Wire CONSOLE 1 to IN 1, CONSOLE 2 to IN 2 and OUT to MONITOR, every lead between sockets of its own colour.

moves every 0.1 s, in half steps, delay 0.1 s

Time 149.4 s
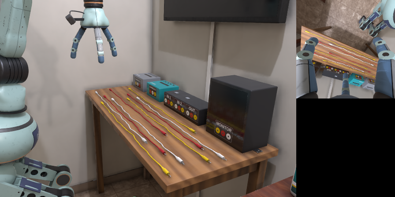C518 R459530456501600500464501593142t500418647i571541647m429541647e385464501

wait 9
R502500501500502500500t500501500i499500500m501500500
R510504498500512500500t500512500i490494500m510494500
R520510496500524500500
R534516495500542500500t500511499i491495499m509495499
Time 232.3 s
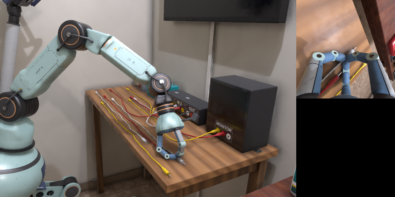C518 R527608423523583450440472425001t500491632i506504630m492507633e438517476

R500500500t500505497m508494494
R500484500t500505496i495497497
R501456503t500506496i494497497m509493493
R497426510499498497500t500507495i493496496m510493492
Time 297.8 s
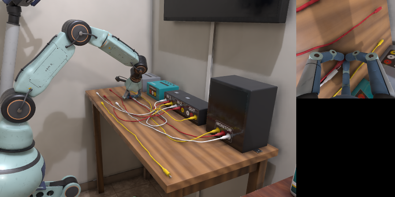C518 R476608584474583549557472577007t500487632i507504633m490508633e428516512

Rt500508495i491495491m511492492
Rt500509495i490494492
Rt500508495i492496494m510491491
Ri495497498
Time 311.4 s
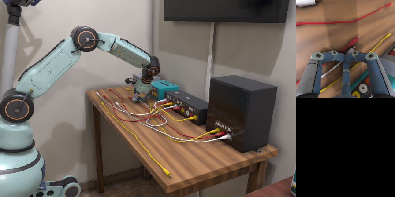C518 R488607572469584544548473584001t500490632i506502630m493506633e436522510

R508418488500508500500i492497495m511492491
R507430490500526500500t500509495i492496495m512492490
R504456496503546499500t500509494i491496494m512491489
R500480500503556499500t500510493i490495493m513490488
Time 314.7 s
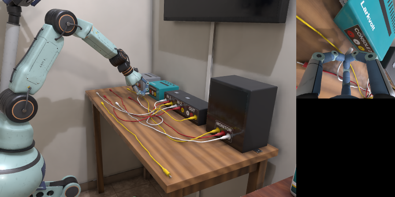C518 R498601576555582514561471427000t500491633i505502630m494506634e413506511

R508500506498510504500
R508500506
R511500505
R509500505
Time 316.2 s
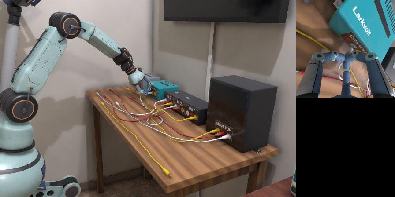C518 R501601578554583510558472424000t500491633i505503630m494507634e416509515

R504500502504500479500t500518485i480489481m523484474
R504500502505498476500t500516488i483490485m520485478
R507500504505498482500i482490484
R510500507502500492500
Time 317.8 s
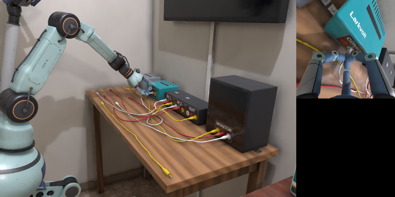C518 R504601579568572513552465422000t500491632i505503631m494508635e415509515

R500500500
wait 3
Ri478487476m526481468
Rt500513489i485491485m519486478
Rt500499497i500500497m503495492
Rt500490500i511506502m491502497
Rt500489501i511507502m489503498
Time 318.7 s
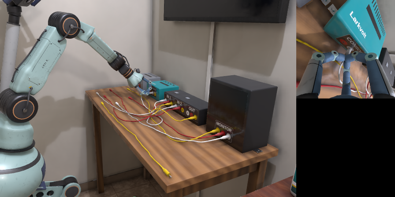C518 R504601579568572513552465422001t500490632i506502630m493507633e415509515

R500498500m488503499
Rt500497501m494502501
Rm499500501
R498500499m501500501
R493500496
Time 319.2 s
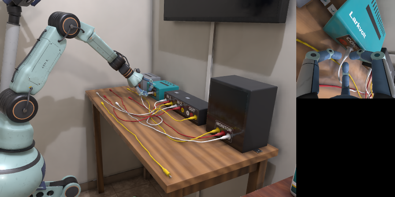C518 R504601579568572513552465422022t500481633i516509632m482510632e415509515

R487498494
R482492491
R479482489
R473464486
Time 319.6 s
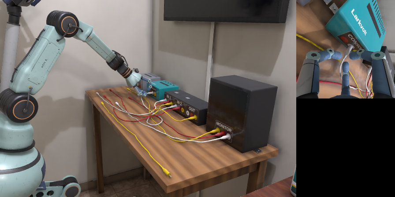C518 R501600578568572513552465422022t500481633i516510632m483510633e413507514

R468452484499496502500
R469454486497478510500
R476466490495462518500
R488480496495456518500
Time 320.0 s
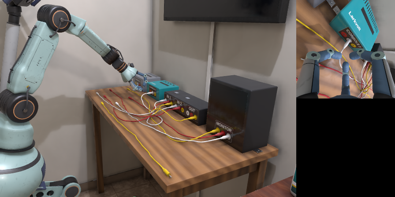C518 R495591575565574517558465426022t500481633i516510632m483510633e407501506

R496490500495456518500
R497498501495454518500
R497498501495454518500
R496498503495452520500
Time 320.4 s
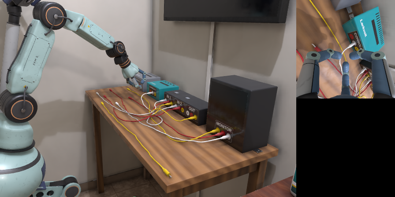C518 R492589575546583532583473451022t500481633i516510632m483510633e406500502

R496500504496446521500
R494500504499442520500
R494500504498440517500
R494502504499440515500
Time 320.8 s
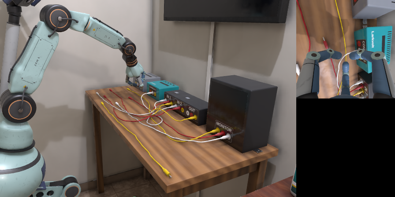C518 R491589575520588542598485487022t500481633i516510632m483510633e412502503

R493506501501440512500
R494506499503440508500
R493506501504438504500
R493506501507438504500
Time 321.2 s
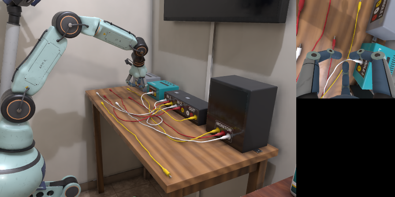C518 R488589576492589545595493531022t500481633i516510632m483510633e422509506

R491508500511440501500
R492510498514440498500
R494510499515442496500
R494510499516440495500
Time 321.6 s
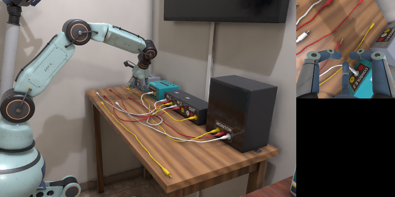C518 R486591576472586543572489569022t500481633i516510632m483510633e430516509

R492510498516440495500
R492514498516444495500
R494524499515448496500
R495534497513456497500
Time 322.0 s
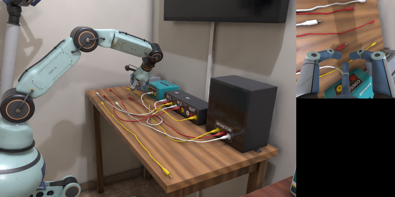C518 R484593575457583537535477591022t500481633i516510632m483510633e436523513

R496540498508472497500
R498536499504488497500
R500522500
R500508500500500500500
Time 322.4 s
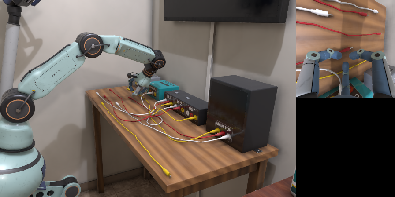C518 R483601575451581532513471595022t500481633i516510632m483510633e440529515

R500500500
hold
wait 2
R497502501
R495504502
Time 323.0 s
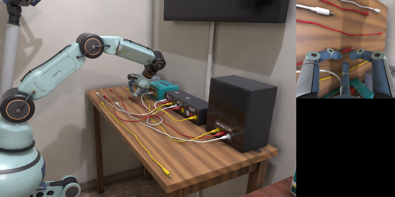C518 R483602575451581532513471595022t500481633i516510632m483510633e440529515

R492506503
R490506502
R492506503
R492506503
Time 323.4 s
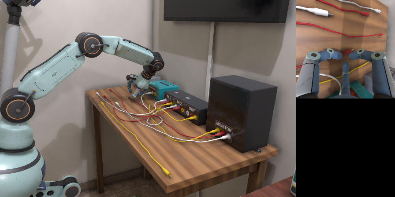C518 R481603575451581532513471595022t500481633i516510632m483510633e439529515

R493508501
R493508501502500501500
R493508501
R495508502
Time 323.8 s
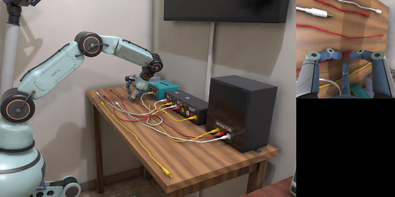C518 R480604576451581532513470595022t500481633i516510632m483510633e438528515

R497510501
R497512501
R498510499
R500510500
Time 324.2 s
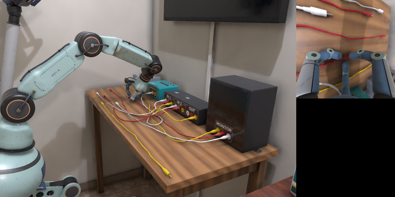C518 R479607576451581532513470595022t500481633i516510632m483510633e438528515

R500512500
R500512500
R502500501
Rm500499500
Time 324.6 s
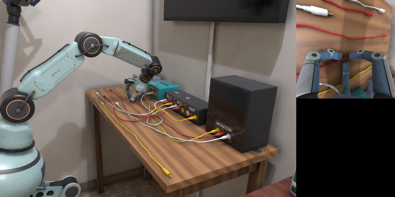C518 R479608575451581532513471595021t500482632i516510632m484510633e439528516

Rt500499500
Rm500499500
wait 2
R500502500t500505500i496497500m504497500
hold
R500504500i496497500m505498500
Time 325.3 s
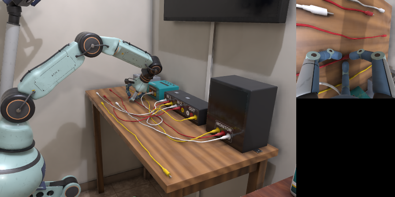C518 R479607576451581532513470595020t500482632i516509633m484509633e439528516

R500506500t500504500i496498500m505498500
Rt500504500i496498500m504497500
R499506502t500504500i496498500m504497500
R499508502t500504500i496497500m504497500
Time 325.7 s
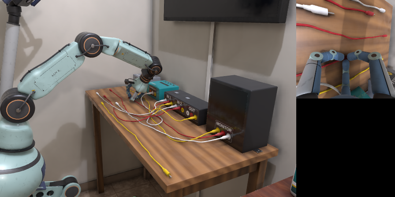C518 R479608575451581532513470595008t500488632i511506633m490506633e439528516

Rt500500499i499500499m501499499
R499508502499500502500t500503498i494497497m505496496
Rt500504497i494496496m506496495
R497508501i494496497
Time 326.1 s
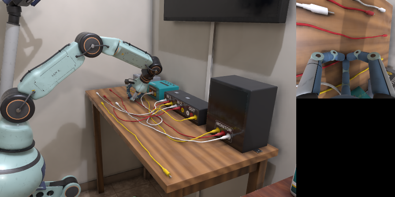C518 R479608576451581532513470595006t500489632i510506632m491506633e439529516

Rt500504498i496497498m506495496
Rt500504498i496498498m506494495
Rt500505497i496498497m507494494
R499504502t500506497i495498497m508493494
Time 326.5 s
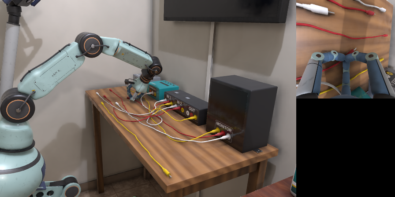C518 R479608576451581532513471595001t500490632i506503630m492506633e439529516

R499488502t500506496i494497496m509493493
R500464500t500507496m509493492
R509432491502504501500t500508495i493496495m510492491
R522414479500510500500i492496495m511492491
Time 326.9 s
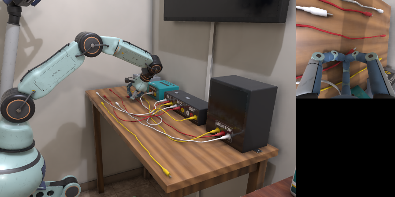C518 R479605576451581532513471595001t500490632i506503630m492506633e438528515

R534430454502530501500t500509494i491495494m512491490
R543462432502550501500i491495493m512491489
R545482420503558499500t500510493i490494492m513490488
R544494421503560499500i489494491m514490487
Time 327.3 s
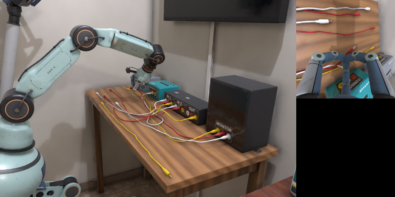C518 R486591567459580543534470589001t500491633i505503630m493506634e435520507

R544500421502562501500t500511492
R544502421502560501500i488493490m515489486
R544500421503560499500t500512491m516489485
R544500421503562499500i487493489
